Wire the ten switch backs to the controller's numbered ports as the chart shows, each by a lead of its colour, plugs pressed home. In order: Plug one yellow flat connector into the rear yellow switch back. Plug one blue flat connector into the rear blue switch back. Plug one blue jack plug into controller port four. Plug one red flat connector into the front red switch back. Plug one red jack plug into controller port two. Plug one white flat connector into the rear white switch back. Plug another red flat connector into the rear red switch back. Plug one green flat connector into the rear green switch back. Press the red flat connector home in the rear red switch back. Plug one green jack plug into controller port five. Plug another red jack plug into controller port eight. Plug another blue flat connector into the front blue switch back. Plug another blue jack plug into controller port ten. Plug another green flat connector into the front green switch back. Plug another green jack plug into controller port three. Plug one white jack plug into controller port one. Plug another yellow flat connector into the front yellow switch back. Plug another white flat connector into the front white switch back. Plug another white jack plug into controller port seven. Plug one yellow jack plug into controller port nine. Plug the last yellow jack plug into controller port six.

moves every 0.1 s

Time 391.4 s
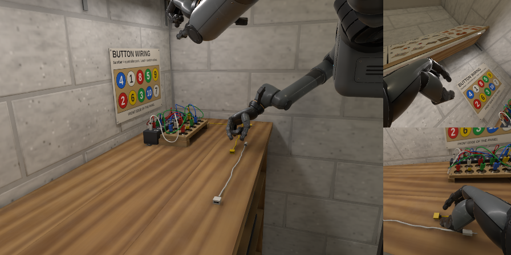C516 R541580494481573435412516544012t517526624i525565625m506544575r487540567e653513543 L490484452455557568532582452011t517473623i525434625m506457574r487460566e541464323

Ri500501500
hold
R500500500
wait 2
R498502498
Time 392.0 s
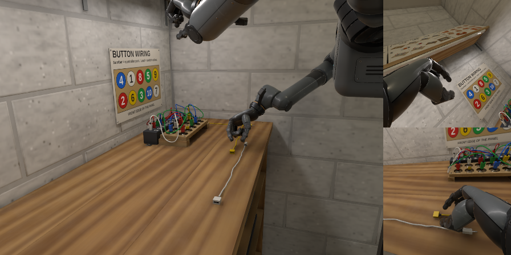C516 R542581494481574435412516544012t517526624i525566625m506544575r487540567e653514543 L490484452455557568532582452011t517473623i525434625m506457574r487460566e541464323

R496504495
R493507491500501499500
R491510487
R491511488
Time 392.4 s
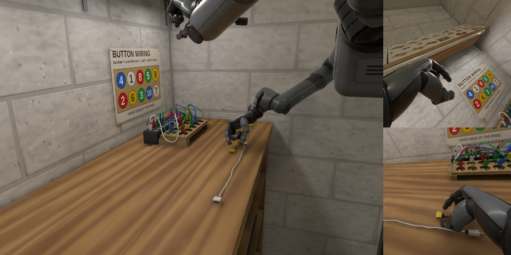C516 R540584491481574435412517545012t517526624i525566625m506544575r487540567e651520541 L490484453455557568532582452011t517473623i525434625m506457574r487460566e541464323

R492510491500501500500
R496510494
R499510498
R500507500
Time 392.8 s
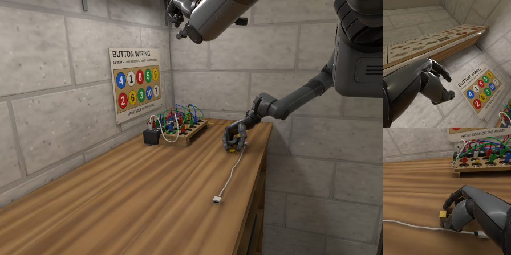C516 R537589488481574435413517546012t517526624i525566625m506544575r487540567e649525538 L490484452455557568532582452011t517473623i525434625m506457574r487460566e541464323

R500504500
R500502500
hold
hold
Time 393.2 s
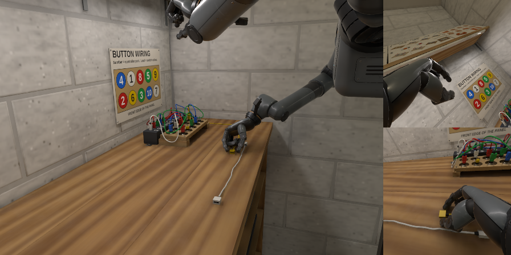C516 R537590488480573435413517546012t517526624i525566624m506544575r487540567e649526538 L490484452455557568531582452011t517473623i525434625m506457574r487460566e541464323

Rt500506500i499497501
hold
R501502499i499496500
Rt500505500i499493500
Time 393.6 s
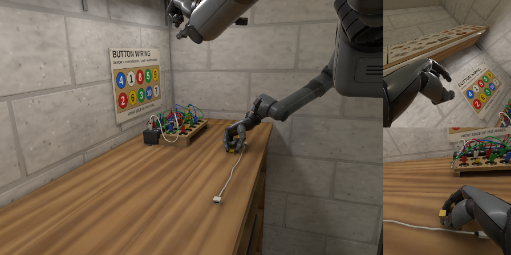C516 R537589488480573435413517546006t517531624i525564625m506544575r487540567e649526537 L490484452455557568532582452011t517473623i525434625m506457574r487460566e541464323

Rt500505500
Rt500505499i499494498
Rt501513495i499487494m500500497r500500497
Rt502521491i498480490
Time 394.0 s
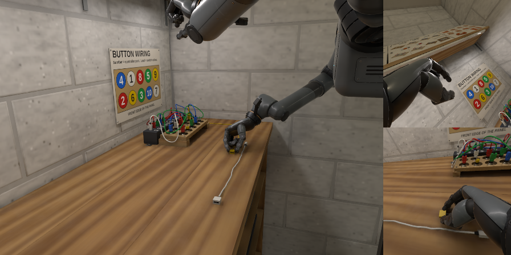C516 R537589488480573435413517546003t517532624i525560625m506544573r487540565e649526538 L491484452455557568531582452011t517473623i525434625m506457574r487460566e541464323

Rt502522491i498479490m500500497r500500497
Ri498480491m500500497r500500497
R500503501m500500497r500500497
Rm500500497r500500497
Rm500500497r500500497
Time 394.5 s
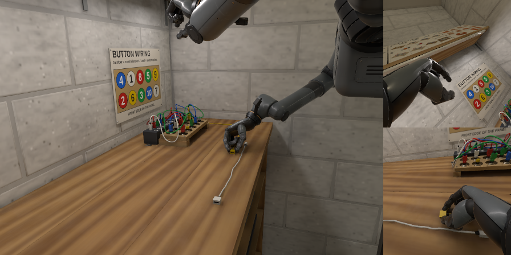C516 R537589487481573435413517545003t516533623i525560624m506544570r487540561e649526538 L491484452455557568531582452011t517473623i525434625m506457574r487460566e541464323

hold
Rm500500497r500501498
hold
Ri498479491m500500497r500501498
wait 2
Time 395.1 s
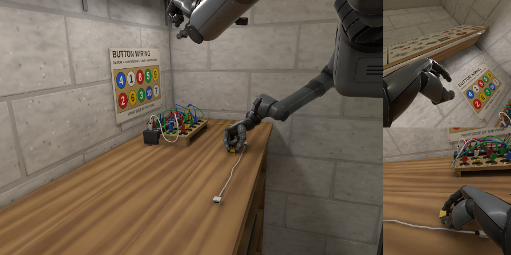C516 R537589487481573435413517545003t516533623i525560624m506544564r487541557e649526538 L491484452455557568531582452011t517473623i525434625m506457574r487460566e541464323

Rm500501499r500501499
R500501501
R500499501
R500492502501499500500
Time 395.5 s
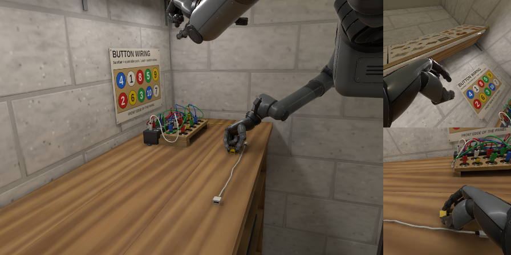C516 R537589487481573435413517546003t515533623i525560624m506545563r486542556e649526538 L490484452455557568532582452011t517473623i525434625m506457574r487460566e541464323

R499483503502499501500
R496472505505497502500t505514496i499486495e495480513
R493464509510493503500t505509498i499491497
R490457513514489506500t505510498i499490497
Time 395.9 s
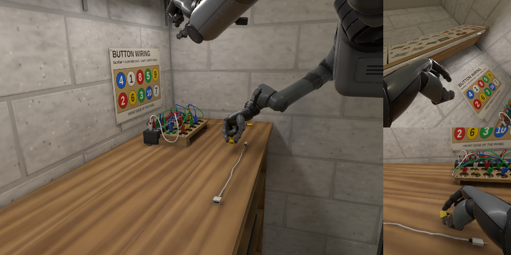C516 R536581490481577439411513543003t513534623i525560625m506545563r486542556e647517543 L490484452455557568531582452011t517473623i525434625m506457574r487460566e541464323

R487453518518487508500t504509498i499491497
R486455520521485508500
R486462519522483507500
R487473517522482505500
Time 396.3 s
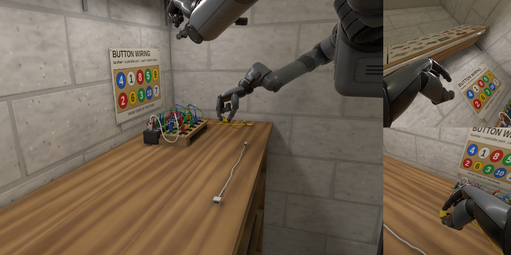C516 R530562498483589459403493525004t515533623i525561625m506545563r486542556e642501550 L490484453455557568532582452011t517473623i525434625m506457574r487460566e541464323

R488484515522482503500t502510498
R489492514522481503500
R490498513523481503500t502511497i499489496
R491501512523482504500
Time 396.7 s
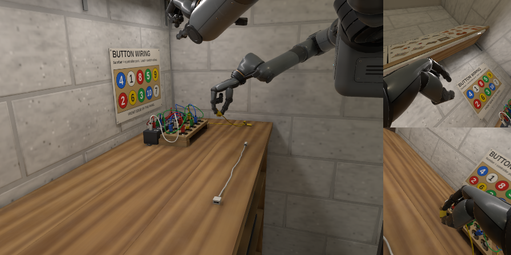C516 R525557507485598490402484489003t514533623i525560625m506545563r486543556e636494552 L490484452455557568532582452011t517473623i525434625m506457574r487460566e541464323

R492502511523482505500
R492503512523482507500
R493503512522482510500
R494504512520481512500
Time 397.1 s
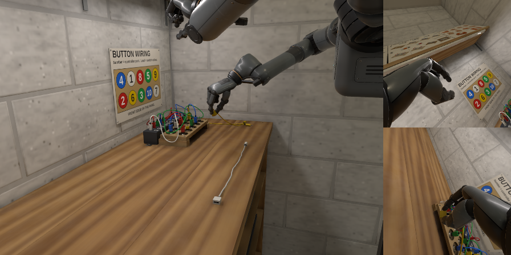C516 R521558513473595517411483457003t514533623i525560625m506545563r486543556e633493552 L490484452455557568532582452011t517473623i525434625m506457574r487460566e541464323

R494504513519481513500t503513496i499487496
R493504514518482515500t503515495i499485494
R493504514516482517500t504517494i499483493
R492508514513483516500t504519493i498481492
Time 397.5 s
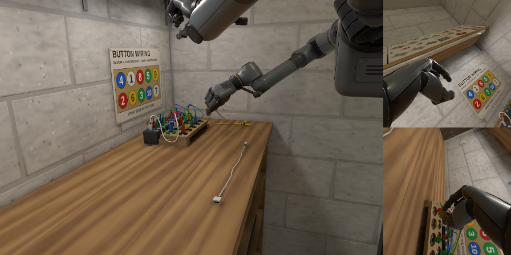C516 R517559519446579530432480429002t513533623i525560625m506545563r486543556e638498551 L490484452455557568532582452011t517473623i525434625m506457574r487460566e541464323

R488512515510485514500t505521492i498480491
R484515515507489511500
R479518515505493507500
R475518514502497504500t507517495i499483493
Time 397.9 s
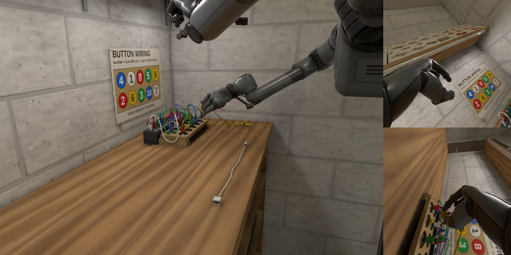C516 R510565525429565527449480416001t511535622i525560625m506545563r486543556e637511547 L491484453455557568531582452011t517473623i525434625m506457574r487460566e541464323

R472514512t507518494i498481492
R474510510t508520493i499480491
R478505508
R485502506
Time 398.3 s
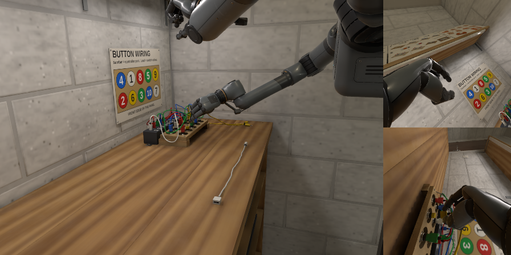C516 R499570530428564527450479416002t512534623i525560625m506545563r486543556e627515546 L490484452455557568532582452011t517473623i525434625m506457574r487460566e541464323

R490500504t507517494i499483493
R495500502t506511497i499489496
R498500501t506509498i499491497
hold
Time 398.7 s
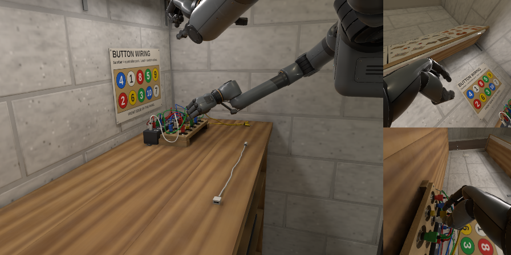C516 R496570531428564527450479416003t514533623i525560625m506545563r486543556e624515546 L490484452455557568532582452011t517473623i525434625m506457574r487460566e541464323

hold
Rt502510497i499491497
hold
hold
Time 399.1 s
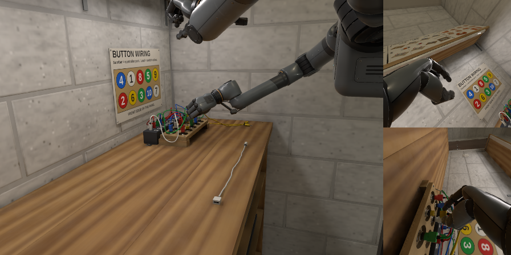C516 R496570531428564527450479416004t515533623i525560625m506545563r486543556e624515546 L490484452455557568532582452011t517473623i525434625m506457574r487460566e541464323

R501502499497501502500
R502504499494502503500
R502505499493502504500t503511497i499490497
R501503500494502504500t502510497i499491497
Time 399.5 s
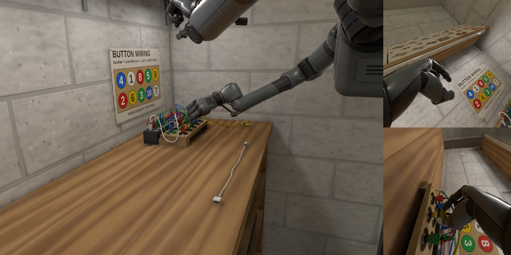C516 R496571530426563524449471419003t514533623i525560625m506545563r486543556e626521543 L490484452455557568532582452011t517473623i525434625m506457574r487460566e541464323

R501504501496501502500
R501503501498500501500
R500503500498500502500
R500503501497500502500
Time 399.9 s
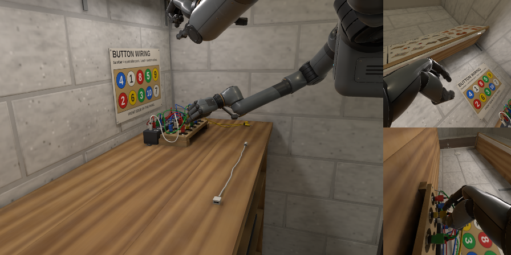C516 R496572530424562522450466421003t513533623i525561625m506545563r486543556e627525541 L490484452455557568532582452011t517473623i525434625m506457574r487460566e541464323

R500503502496500502500
R499503502496500502500
R499503501497500502500t503510497i499489496
R499504501497500502500t504512497i499487495
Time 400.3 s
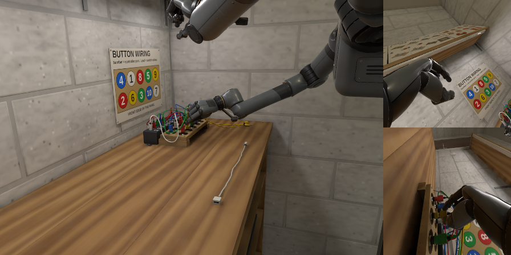C516 R496573531422560518451460423003t513534623i525561625m506545563r486543556e627527539 L491484452455557568531582452011t517473623i525434625m506457574r487460566e541464323

R500504501497500502500t505514496i499485494
R500505501t505516495i499483493
R499504501499501500500t505519494i498481493
R499504501t506521493i499479492
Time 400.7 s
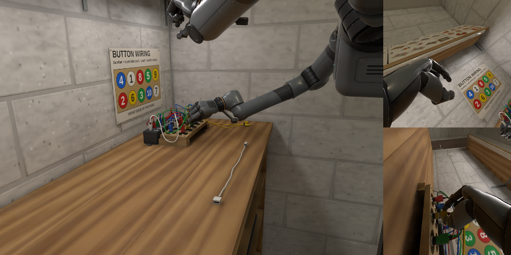C516 R496573531421559516452456424002t512534622i525560625m506545563r486543556e628529538 L491484452455557568531582452011t517473623i525434625m506457574r487460566e541464323

Rt506520493i498479491
Rt507519493
hold
R499505502499500499500
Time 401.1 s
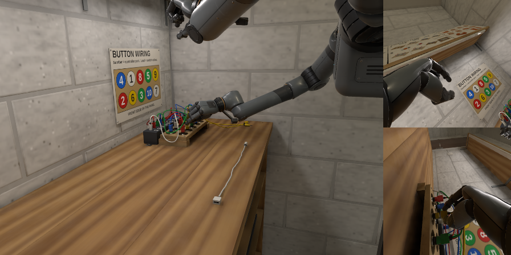C516 R496573531421559517451456424001t511535622i525560625m506545563r486543556e628529538 L491484452455557568531582452011t517473623i525434625m506457574r487460566e541464323

R498506502497500499500
R498508502497500499500
R498509502497500499500
R498510502497500499500
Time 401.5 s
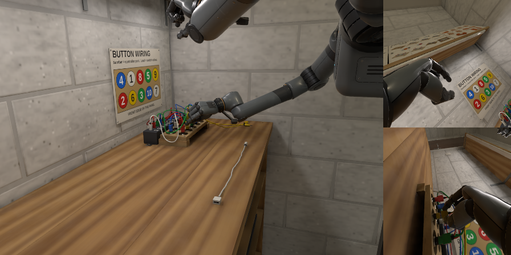C516 R496574531421560514452454426000t511536622i525560625m506545563r486543556e627529537 L491484452454557568531582453011t517473623i525434625m506457574r487460566e541464323

R498511503497500499500t509517494
R497511502
R497510502
R497509502498500499500
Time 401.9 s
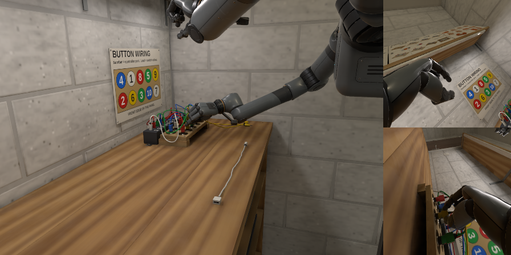C516 R496575531421560512452451427000t510537621i525561625m506545563r486543556e626530537 L491484452454557568531582453011t517473623i525434625m506457574r487460566e541464323

R496509503495501499500t511517494
R495509503495501498500
R495509503497500497500
R494509503500500495500
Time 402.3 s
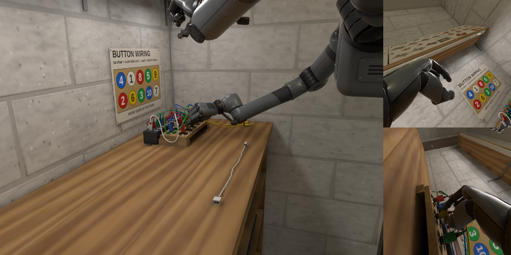C516 R496575531421561508451447430000t510537621i525561625m506545563r486543556e625530537 L491484452454557569531582453011t517473623i525434625m506457574r487460566e541464323

R494509502503500494500
R495509502504500496500
R497508502504500499500
R499506501503501502500
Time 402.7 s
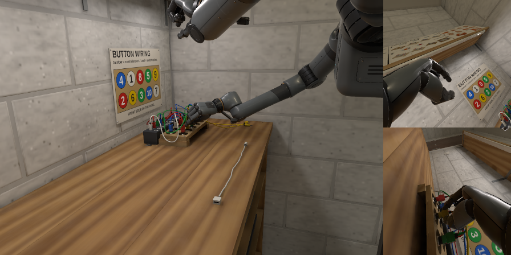C516 R495575531424564511450452428000t511536622i525561625m506545563r486543556e625527539 L491484452454557569531582453011t517473623i525434625m506457574r487460566e541464323

R500504501502501504500
R501501500503500504500
R502499500503500503500
R501498500502501502500t511518494i498478490
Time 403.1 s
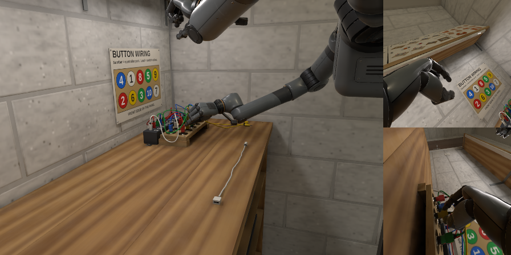C516 R496575531420559513452452426001t512535622i525560625m506545563r486543556e627531537 L490484452455557568532582452011t517473623i525434625m506457574r487460566e541464323

hold
R501499500
hold
L500500501
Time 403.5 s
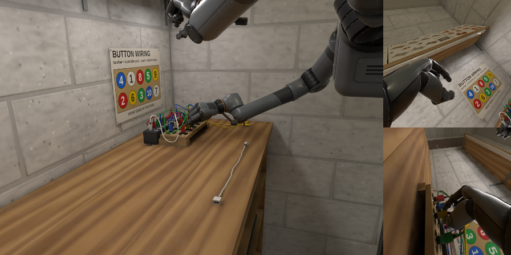C516 R496575531420558514452452426002t514534623i525560625m506545563r486543556e628531536 L490484452455557568532582452011t517473623i525434625m506457574r487460566e541464323

Rt506514496i499484494
Rt502504499i500495499 L501500500
Rt500499500i500501500 L501500499
Rt500499500i500501500
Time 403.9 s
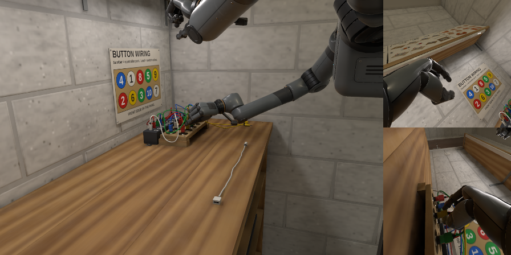C516 R496575531420558514452452426003t513534623i525561625m506545563r486543556e628531536 L490484452455557568532582452011t517473623i525434625m506457574r487460566e541464323

Rt500498500i500501500
Rt500497500i500501500
Rt500496500i500503499
Ri500503499
